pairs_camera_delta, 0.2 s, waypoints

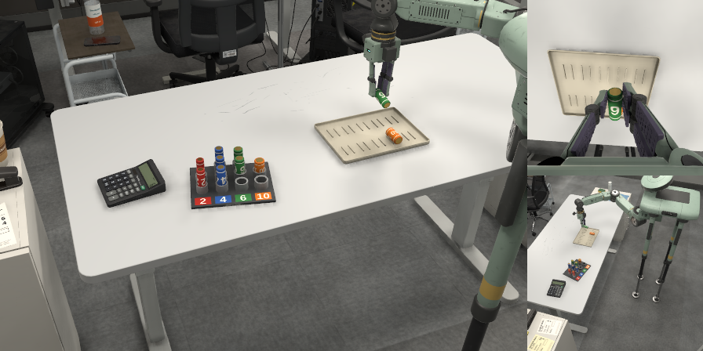R 322 -244 1689, 1 84 54, 91 -23 33, 23. Base. Camera 956, -1 -80 -61

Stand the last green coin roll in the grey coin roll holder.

position x=-36 y=+11 z=-36 rotation rx=+7.1 ry=-4.8 rz=+2.9 grip=-9 | base forward=+0 left=+0 turn_left=+0.0
